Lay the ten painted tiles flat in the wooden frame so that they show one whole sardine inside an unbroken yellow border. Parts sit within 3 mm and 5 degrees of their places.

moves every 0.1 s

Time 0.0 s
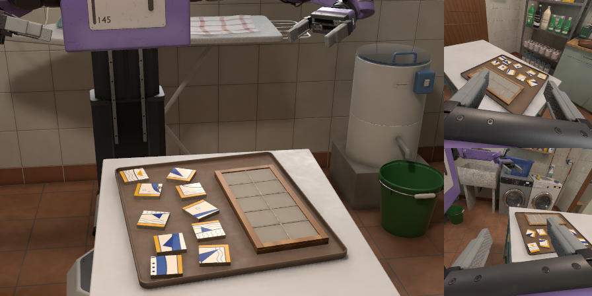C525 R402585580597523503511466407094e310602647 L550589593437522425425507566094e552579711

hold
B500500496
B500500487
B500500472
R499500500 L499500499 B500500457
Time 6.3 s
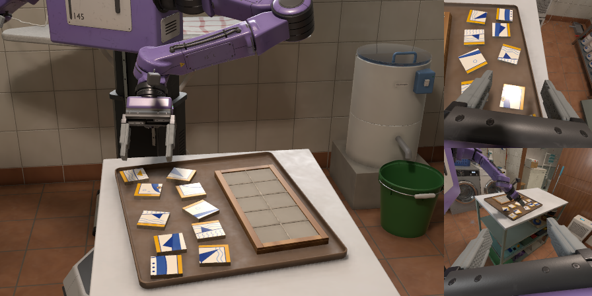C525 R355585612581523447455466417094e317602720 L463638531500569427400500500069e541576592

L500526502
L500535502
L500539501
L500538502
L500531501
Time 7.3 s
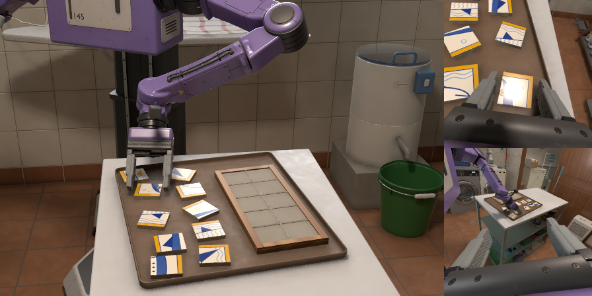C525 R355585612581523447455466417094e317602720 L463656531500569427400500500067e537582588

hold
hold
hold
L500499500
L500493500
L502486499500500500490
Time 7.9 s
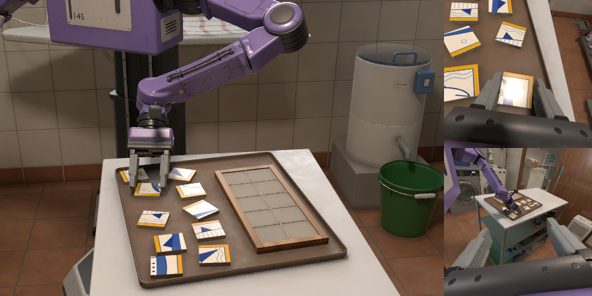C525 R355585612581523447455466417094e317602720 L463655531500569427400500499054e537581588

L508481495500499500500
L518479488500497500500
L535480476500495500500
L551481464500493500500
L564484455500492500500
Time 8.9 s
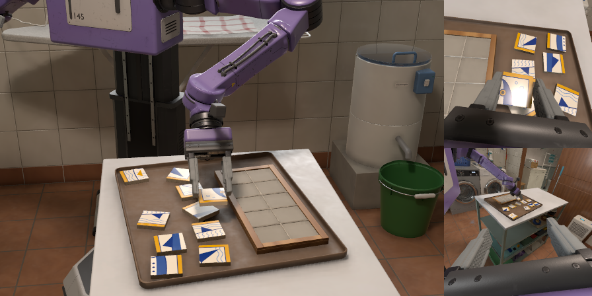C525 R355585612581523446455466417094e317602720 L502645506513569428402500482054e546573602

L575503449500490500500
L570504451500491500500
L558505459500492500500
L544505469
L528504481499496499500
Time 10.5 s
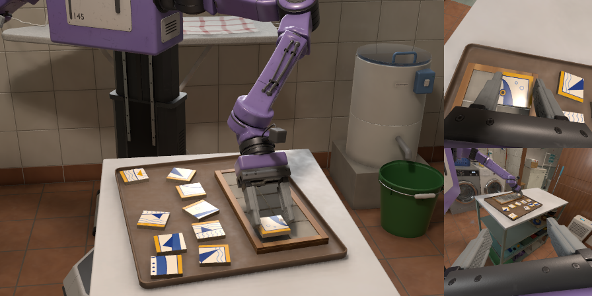C525 R355585612581523447455466417094e317602720 L528650489521569430404500471054e544574597

L500509500
hold
hold
hold
hold
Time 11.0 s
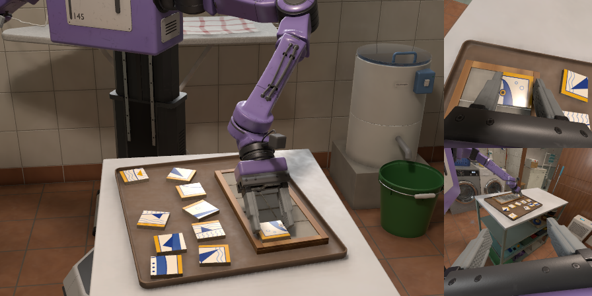C525 R355585612581523447455466417094e317602720 L529653489521568430404500471054e544575596

L500500500500500500510
L500500500500500500509
L500499500
L500494500
L497488499
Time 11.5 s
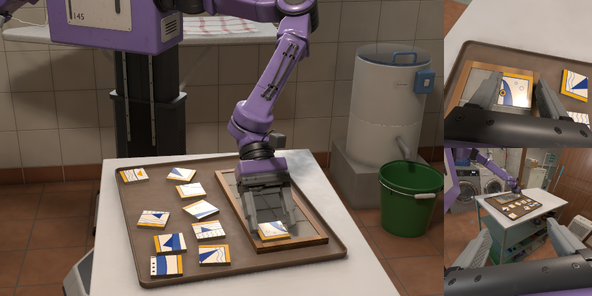C525 R355585612581523447455466417094e317602720 L529652489521568430404500471063e544575597

L486482493498502500500
L471480485496505499500
L449484473493510498500
L432492464490514498504
L430501463490514498500
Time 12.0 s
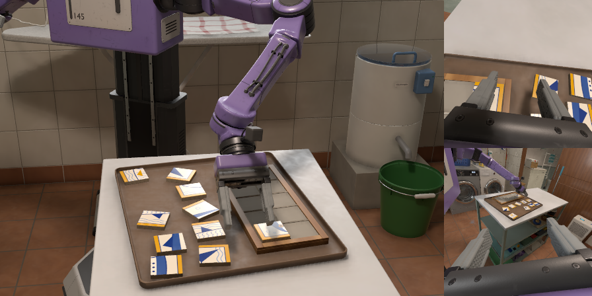C525 R355585612581523446455466417094e317602720 L514646481515563424402500481067e541575592

L439508468491512499500
L459509480494508500500
L478507490
hold
L497501499
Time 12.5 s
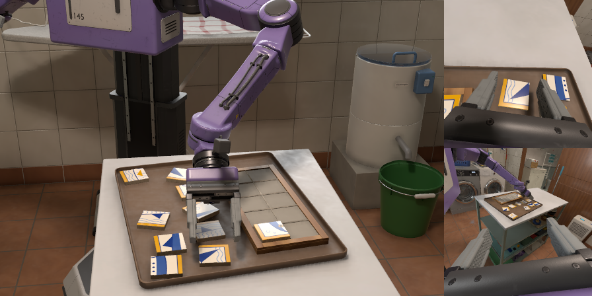C525 R355585612581523447455466417094e317602720 L502649474508558419401500489067e533578584

hold
hold
L500504500
L500508500
L501513500
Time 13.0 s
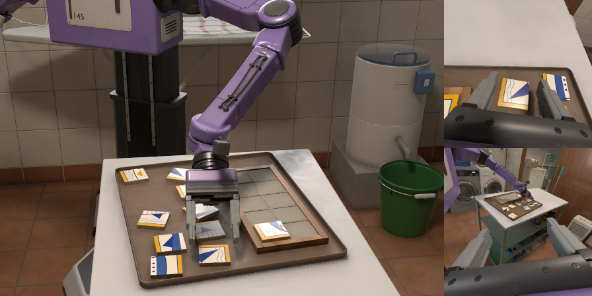C525 R355585612581523447455466417094e317602720 L501650474508558419401500490067e533579583

L500516500
L500515500
L500513500
L500509501
L501506501500500500479
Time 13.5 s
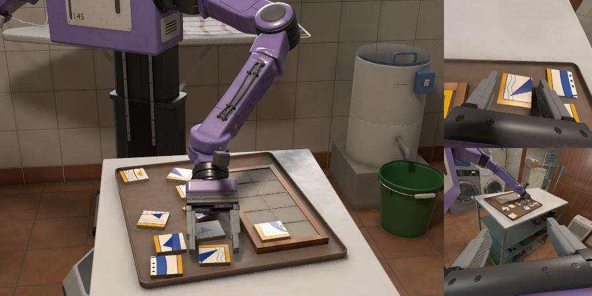C525 R355585612581523447455466417094e317602720 L502655474508558419401500490067e531580582

hold
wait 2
L500499500
L500493500
L501487501
L503481509
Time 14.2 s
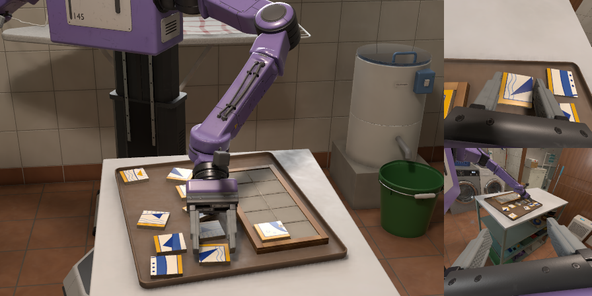C525 R355585612581523447455466417094e317602720 L502654474508558419401500490054e532580582

L508479522500499500500
L514480542500497500500
L522480560500496500500
L527484575500494500500
L530486584500494500500
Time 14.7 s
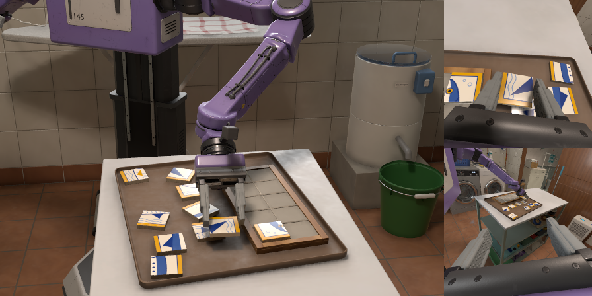C525 R355585612581523447455466417094e317602720 L506648486511558419401500487054e542575594

L531490588500493500500
Re500500499 L531494590500493500500e529479569
L531498590500493500500e523477569
L532501590500493500500e517475570
L534503583500494500500e511474568
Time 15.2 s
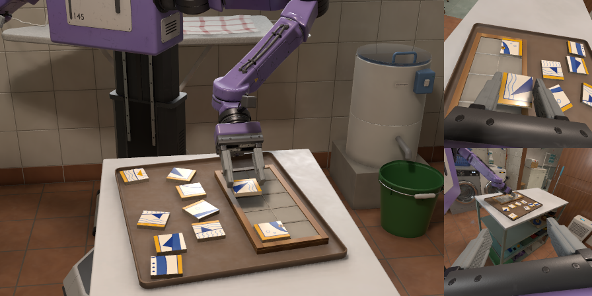C525 R355585612582523447455466417094e317602720 L517645522518558420402500478054e553568620

L534505576500494500500e505476562
L527506566500495500500e501478552
L517506556500496500500
L508504539
hold
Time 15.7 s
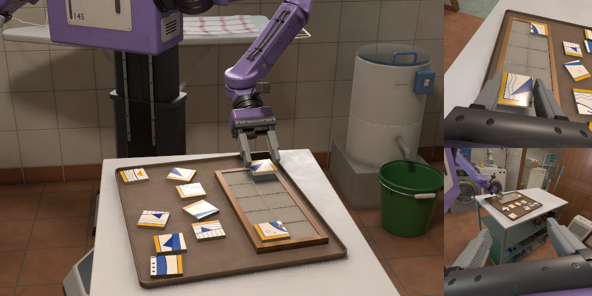C525 R355585612581523447455466417094e317602720 L525647547523558422404500472054e553560640

L501501509
hold
hold
hold
L500504500
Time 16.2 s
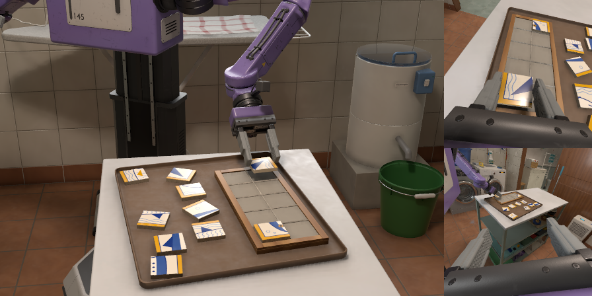C525 R355585612581523447455466417094e317602720 L525647550523558422404500472054e553560641

L500508500
L500512500
L500514500
L500513501
L500509500
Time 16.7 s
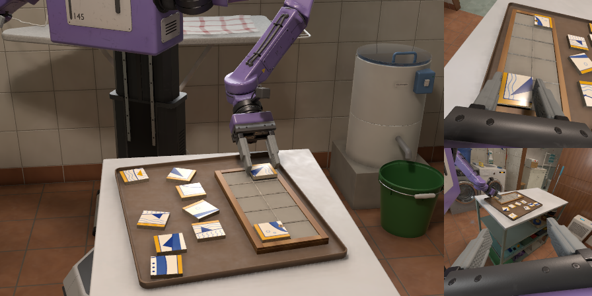C525 R355585612581523447455466417094e317602720 L525651550523558422404500472054e553562639

L500506501
hold
L500501500
hold
hold
L500500500500500500510
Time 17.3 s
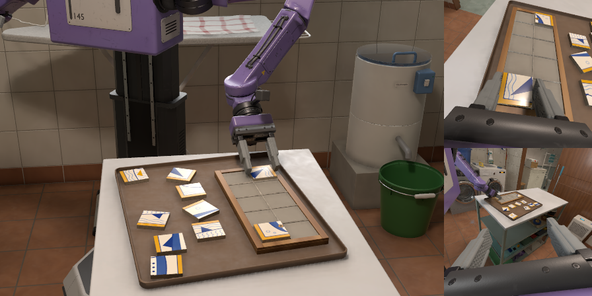C525 R355585612581523447455466417094e317602720 L525652550523558422404500471054e553562638

L500500500500500500509
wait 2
L500499500
L500494500
L501487497500499500500
L505484482500496500500
